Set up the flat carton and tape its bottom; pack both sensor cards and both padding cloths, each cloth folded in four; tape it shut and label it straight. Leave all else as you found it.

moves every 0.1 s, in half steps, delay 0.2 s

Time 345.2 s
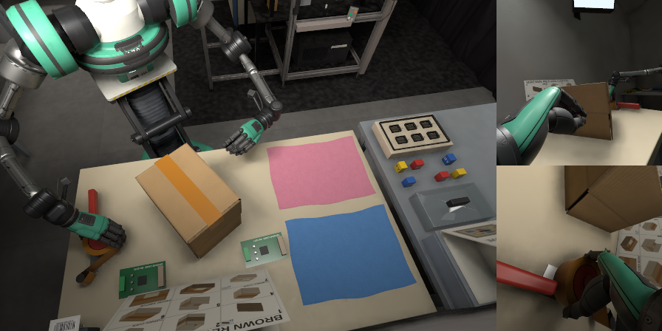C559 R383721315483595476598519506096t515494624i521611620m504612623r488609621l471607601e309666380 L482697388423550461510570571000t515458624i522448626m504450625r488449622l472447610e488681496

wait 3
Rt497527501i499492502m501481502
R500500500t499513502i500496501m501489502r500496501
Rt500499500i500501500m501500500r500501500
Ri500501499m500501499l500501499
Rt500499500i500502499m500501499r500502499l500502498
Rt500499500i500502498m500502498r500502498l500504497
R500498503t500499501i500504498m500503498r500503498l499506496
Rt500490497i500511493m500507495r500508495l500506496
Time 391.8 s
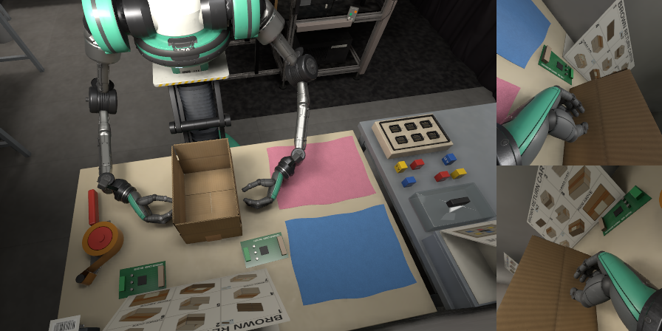C559 R438710336599500517516536408018t515530624i521563625m504563625r488564622l472566609e366691432 L498710347401500484485464592019t515470624i521436625m504437625r488436622l473434609e549677457

hold
hold
R489482501498498506500 L509482505501502493500
R477464502495498515500 L521464510500502484500
R466444502490496523500 L531444513498504475500
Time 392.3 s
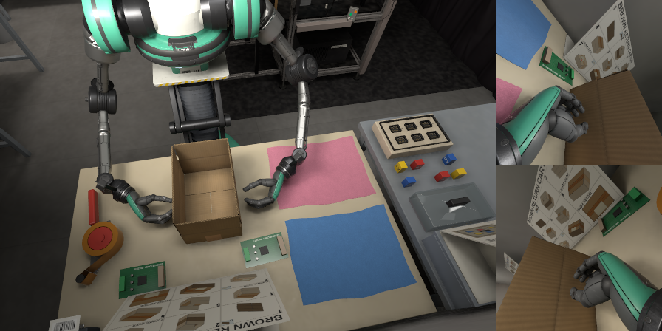C559 R437709336599500517516536408018t515530624i521563625m504563625r488564622l472566609e365690432 L499710347401500484486464592019t515470624i521436625m504437625r488436622l473434609e549677457

R464436505489494528500t500499500i500501500m500501500r500501500l500501500 L534436516499506470500t500501500i500499500m500499500r500499500l500499500
R469436505488494529500 L528434514499506467500
R478444507488494532500t500498500i500503500m500503500r500503500l500503500 L518442513499506467500t500503500i500497500m500497500r500497500l500497500
R485448508488492532500t500498500 L511446512500508466500t500502500
R488450508488492532500t500498500i500503500m500503500r500503500 L508450512500508466500t500503500i500497500m500497500r500497500l500497500
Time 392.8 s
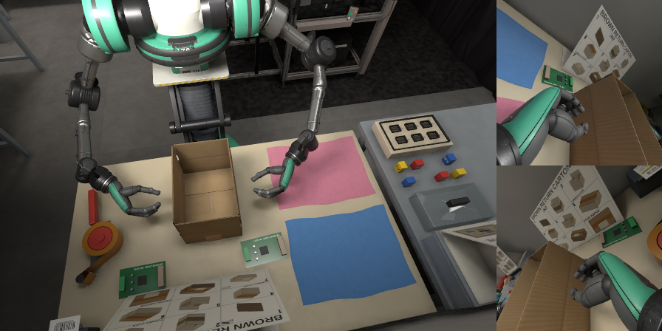C559 R429696338595524520512532406020t515529624i521564625m504564625r488565622l472567609e352683431 L506696350404524488481469593020t515471624i521436625m504436625r488435622l473433609e562662460

R489454509488494532500t500497500i500503500m500502500r500502500l500502500 L505454512499506465500i500498500m500498500r500497500l500498500
R491458511487494534500m500502500r500502500l500502500 L504458514499506465500t500503500i500497500m500497500r500497500l500497500e518444500
R495460512488492532500t500497500i500503500m500503500r500503500l500503500 L502458513500508466500t500503500m500497500r500497500l500497500
R496460510488492532500 L501460511500508466500t500503500i500497500m500497500l500497500
R498464511488492532500t500496500i500503500m500503500r500503500l500504500 L501464511500506466500t500503500i500497500m500497500r500497500l500497500
